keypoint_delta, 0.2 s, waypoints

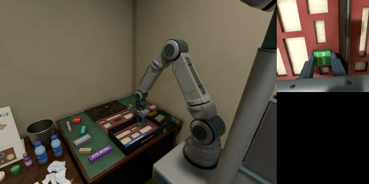R 24 609 822, 0 100 0, -64 0 76, 33. Base. Camera 638, 1 41 91, 100 -2 0

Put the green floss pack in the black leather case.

R500500500507500492494500508 B500500500
